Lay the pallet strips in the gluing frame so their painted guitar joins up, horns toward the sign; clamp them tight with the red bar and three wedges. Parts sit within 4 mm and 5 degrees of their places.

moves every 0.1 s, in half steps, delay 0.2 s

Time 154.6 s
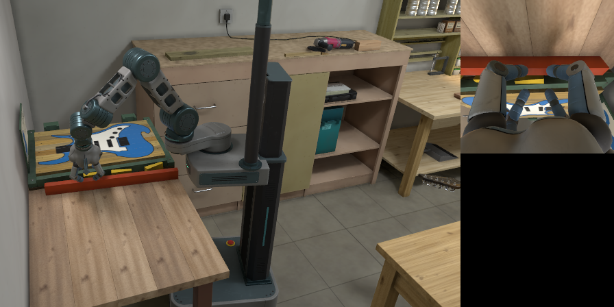C530 R382722589488592537413472540055t500463658i537500658m500536657r463500657e436616589

hold
R501516502
R501532502
R501536502
R500530500498500501500
R500526500
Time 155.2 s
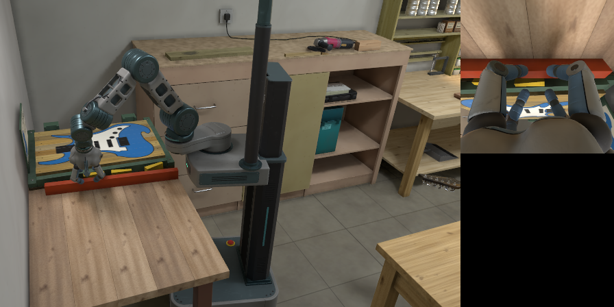C530 R382725589488592538413472540055t500463658i537500658m500536657r463500657e435617588

R500524500
R500516500
Rt500505500i495500500m500495500r504500501
hold
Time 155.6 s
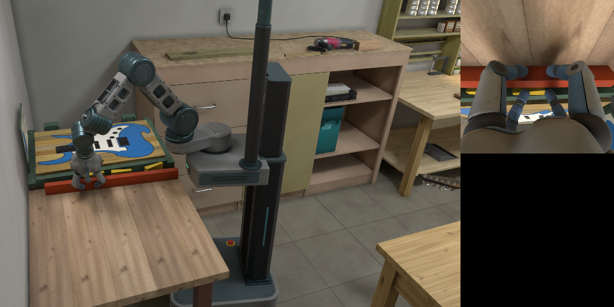C530 R382731589487592537413472540055t500463658i537500658m500536657r463500657e433619587

Rt500505500i495500500m500495500r505500500
Rt500505500i495500500m500495500r506500500
Rt500505500i495500500m500499500r506500500
Rt500505498i492500497m500492497r509500497
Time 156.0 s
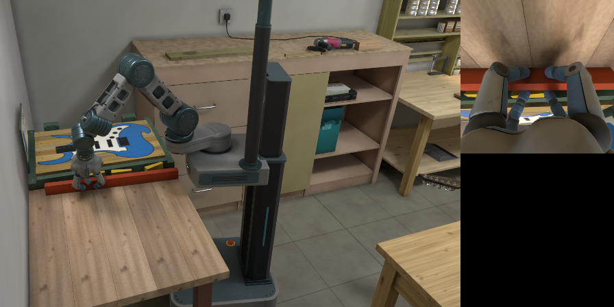C530 R382732589488592537413472540046t500468658i533500658m500533658r467500658e432620586

Rt500514493i478500489m500476489r523500489
Rt500523488i466500480m500463479r536500479
R500498500t500523487i465500479m500464478r535500478
R496488495t500522488m500466479r534500479
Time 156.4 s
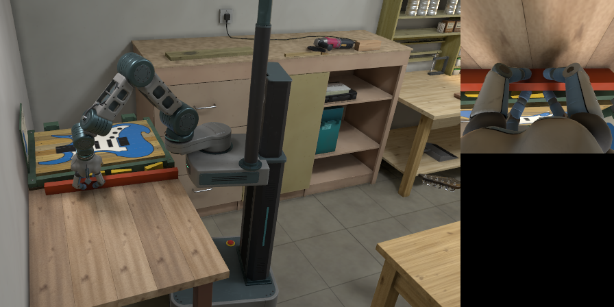C530 R382732589488592537413472540037t500472656i528500656m500528656r472500657e432620587

R489478491m500466480r533500480
R488474489t500521489i467500480
R491476489
R495484494
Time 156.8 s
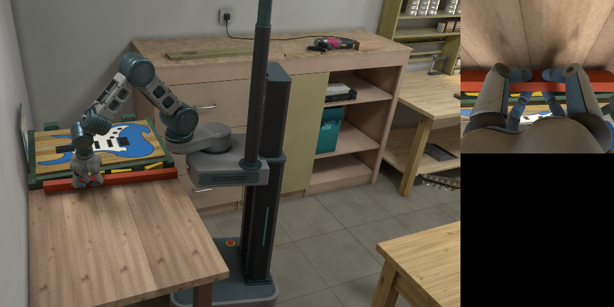C530 R381730588487592537413472540034t500474655i526500656m500526656r473500656e433619587

hold
R500498500500500497500
hold
hold
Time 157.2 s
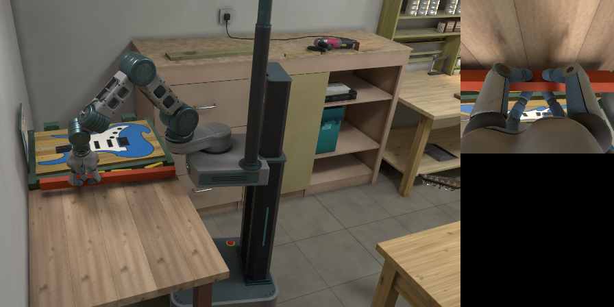C530 R379727587487592537413472540034t500474655i526500656m500526656r473500656e433619587

hold
hold
R497478497502500496500
R492454494
R488438495502502496500
